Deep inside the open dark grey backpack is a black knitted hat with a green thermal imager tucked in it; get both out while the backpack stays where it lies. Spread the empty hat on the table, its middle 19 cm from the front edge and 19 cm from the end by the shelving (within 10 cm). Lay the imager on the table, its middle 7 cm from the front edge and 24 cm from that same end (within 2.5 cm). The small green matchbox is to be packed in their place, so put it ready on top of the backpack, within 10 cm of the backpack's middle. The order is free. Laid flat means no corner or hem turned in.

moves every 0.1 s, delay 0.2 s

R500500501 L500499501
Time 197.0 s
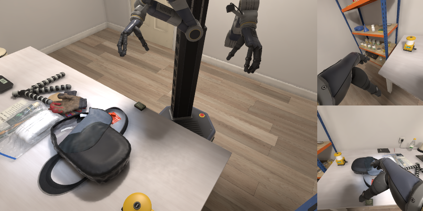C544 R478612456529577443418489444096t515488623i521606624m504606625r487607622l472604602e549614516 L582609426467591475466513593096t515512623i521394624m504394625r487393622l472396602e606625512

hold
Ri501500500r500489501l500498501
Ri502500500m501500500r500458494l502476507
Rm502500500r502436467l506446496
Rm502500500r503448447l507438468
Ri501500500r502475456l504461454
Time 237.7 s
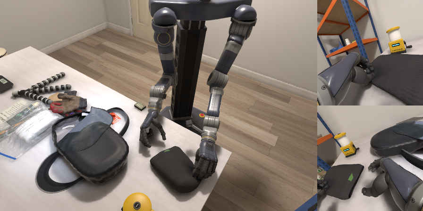C544 R502688389543557430414500448063t515505625i523590626m506578622r490540566l478539560e523689509 L541691352461570441496563577007t515463624i521442625m504441625r488441622l472439609e585666476

Rm501481465 Lt498511502
Rm501494481
Rm501498493 Lt498512502
Rm500500495
Rt500499500
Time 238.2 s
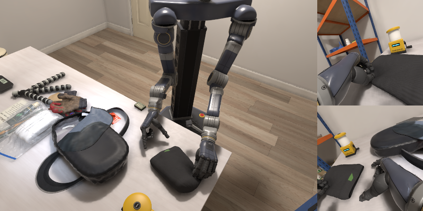C544 R502688389543557430414500448071t515489623i516605624m506543578r490540566l478539560e523689509 L541691352461570440496563577007t515464624i521442625m504441625r488441622l472439609e585666476

hold
hold
hold
hold
Lt498512502
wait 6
Lt497512501
hold
hold
Lt499505501i500501500r500504500l500504500
Lt500496499i500504499m500501500r500505500l500506500
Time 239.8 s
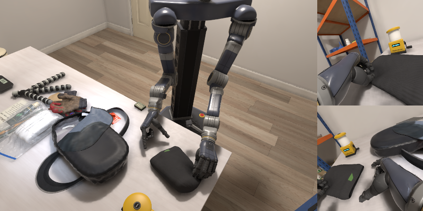C544 R502688389543557430414500448072t515488623i516605624m506544575r490540566l478539560e523689509 L541690352461570440496563577009t515465624i521442625m504441625r488441622l472439609e585666476

Lt501489497i500507498m500503499l500505500
Lt501486496i499508497m500504499
Lt500491497i500505498
Lt500496499i500503499r500502499l500501500
Lt500500501i500502499r500503499
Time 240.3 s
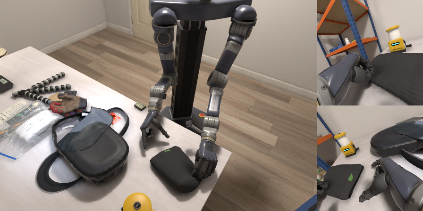C544 R502688389543557430414500448072t515488623i516605624m506544575r490540566l478539560e523689509 L541692352461571441496563578000t516456621i521446624m504444624r488445622l472445609e585667476

Lt500502501i500501500m500499500l500501500
Lt500503501r500503500l500501500
Lt500503501i500501500m500499501l500501500
Lt500503501i500501500l500501500
Lt500504501
hold
Li499500500
hold
Li500499500
hold
Lt500504501
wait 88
R501500499t500507502i499486502
R502502497500499500500t500512502i499481502
R501503497t500511501e496500497
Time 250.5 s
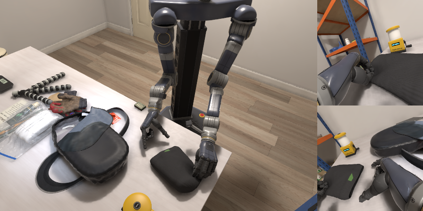C544 R502688389543557430414500448072t515488623i516605624m506544575r490540566l478539560e522689509 L541691352461570441496563578000t516459622i521445625m504444625r487448622l472447609e585666476

R501502498t500511500i500495500e503500496
R502501497t500509499i500497500e504500496
R502502497500499501500t500502500i500495500
R502502497t501516500i502479498m500500497r500500498l501501498
R502502497t500505500i500496500m500500499r499500500l501500500
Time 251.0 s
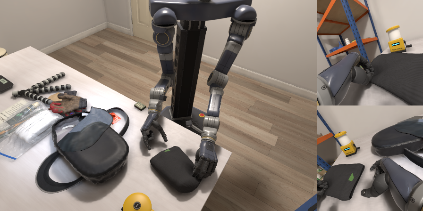C544 R502689386543557430415500447045t515505624i515587625m506544575r490540566l478539560e521689507 L541691352461570441496563578000t516459622i521445625m504444625r487448622l472447609e585666476

R502502497t500502500i500505500r500500501
R502502497500499500500m500500502r500500501l500500501
R501502497m500500501
R501501496i500502500
R502502496
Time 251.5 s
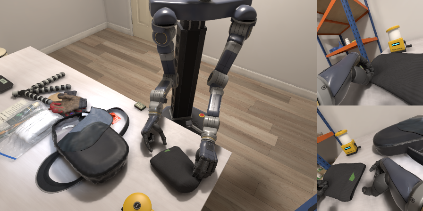C544 R503691384544557431416500446039t515509625i515583625m506544574r490540566l479539560e524689506 L541691352461570441496563578000t516459622i521445625m504444625r487448622l472447609e585666476

R503503496500499499500
R504503494
R506503492
R508503489
R509503487
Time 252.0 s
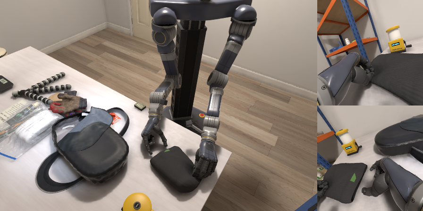C544 R504691381544558431416500446041t515508625i515585625m506544574r490540566l479539559e529687501 L541691352461570441496563578000t516459622i521445625m504444625r487448622l472447609e585666476

R510502486l500500501
R510502487
R509500486499499499500
R509498486499498499500
R509497486498498499500
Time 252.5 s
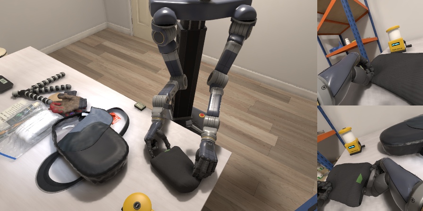C544 R508691374545558432416500445041t515508625i515585625m506544574r490540566l479539560e536684493 L541691352461570441496563578000t516459622i521445625m504444625r487448622l472447609e585666476

R508497486497499498500
R508497486497499498500
R509498487497499498500
R506499492497499498500
hold
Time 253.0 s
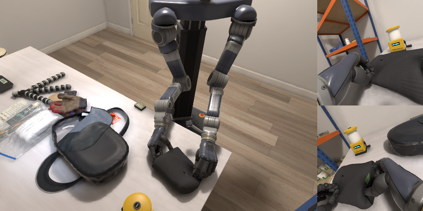C544 R513690366548555431418500443041t515508625i515585625m506544574r490540566l479539560e539682487 L541691352461571441496563578000t516459622i521445625m504444625r487448622l472447609e585667476

R500499501500500500500l500500499
Rt500500499
Ri500501500
Rt500502500i500496500
Rt500505500i500495500
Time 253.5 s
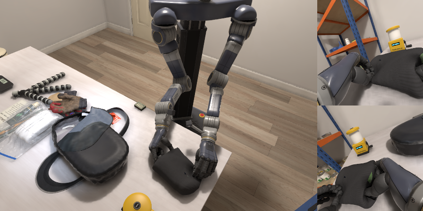C544 R514690365549553431418500443041t515509624i515585625m506544574r490540566l479539559e539682487 L541691352461571441496563578000t516459622i521445625m504444625r487448622l472447609e585667476

L500502501
Rt500504500i500495500
Rt500504500i500495500
Ri500495500
Rt501504500i500495500
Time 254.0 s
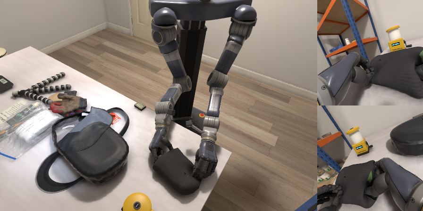C544 R514690365549553431418500442032t514514624i515578625m506544574r490540566l479539559e539682487 L541691352461570441496563578000t516459622i521445625m504444625r487448622l472447609e584666476

Rt501504500i500495500
Rt501504500i500495500
Rt500504500i500495500
Rt500504500i500495500
Rt500499500i500494500
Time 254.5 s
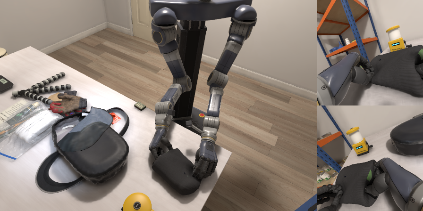C544 R514690365549553431418500442023t515519624i515571626m506544574r490540566l479539559e539682487 L541691352461570441496563578000t516459622i521445625m504444625r487448622l472447609e584666476

Rt500503500i500495499
Rt501509499i501491498m500500498r500500498l500500499
Rt501515498i501487497m500500497r500500497l501500497
Rm500500497
Rm500500497r500500497
Ri502487497m500500497r500500497l501500498
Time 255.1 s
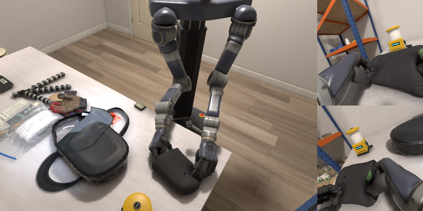C544 R514690365549553431418500443021t515520625i515569625m506544572r490540564l479539557e539682487 L541691352461570441496563578000t516459622i521445625m504444625r487448622l472447609e584666476

Rt501514497m500500497l500500498
Rm500500497r500500497l500500498 L500503501
Rm500500497l500500498
Rm500500497r500501497l500501498 Lt499504502
hold
Rm500500497l500501498
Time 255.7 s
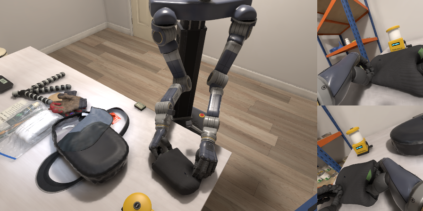C544 R514690365549553431418500443020t515521624i515568626m506544566r490540559l479539553e539682487 L541692352461570441496563577000t516459622i521445625m504444625r487448622l472447609e584666476

Rm500501498r499501498
hold
Lr500501500l500501500
Rm500501499r500502499l500501499
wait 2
R498499505t501516497i502485496
R495498510501500501500i503484496
R491497515502500502500
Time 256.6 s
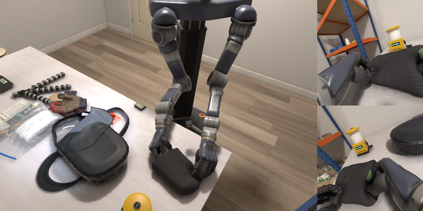C544 R514690365549553431418500443021t515521624i515568626m506546562r490543556l478541551e539682487 L541691352461570441496563577000t516459623i521445625m504444625r487448622l472448609e584666476

R489496519502500502500t502516497
R488497521502500501500
R487497523502500501500 L501503502
R486497526
R486498528
